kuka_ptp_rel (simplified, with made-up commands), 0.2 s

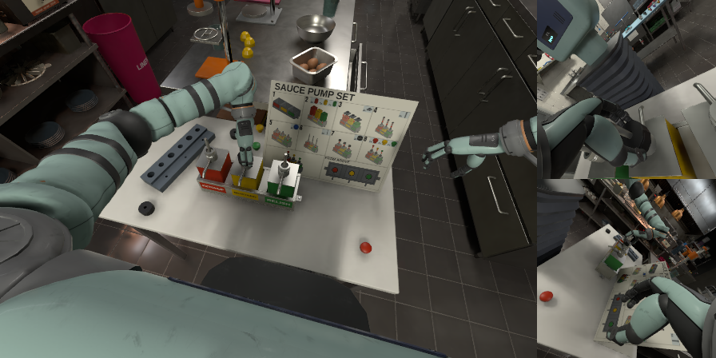R joints 35 69 -29 98 129 -86 -25, 441 -300 287, 0 0 -100, 26 97 0, 44, tips 12 11 105, 18 67 106, 3 67 106. L joints 57 36 -53 67 148 -133 -64, 437 176 193, -3 2 -100, 89 45 -2, 39, tips 12 -10 104, 20 -62 105, 5 -62 105. Torso joints 386. Base. Head 14 57. Camera 70 15 703, 51 13 -85, 24 -97 -1

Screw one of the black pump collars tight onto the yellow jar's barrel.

R: PTP_REL {A1 0.05, A2 -0.05, A3 -0.03, A4 -0.11, A5 0.02, A6 -0.05, A7 -0.03}
R: GRIP(44.2)
L: PTP_REL {A1 5.38, A2 -2.62, A3 -8.57, A4 -2.09, A5 4.90, A6 -10.23, A7 -10.59}
L: GRIP(24.3)
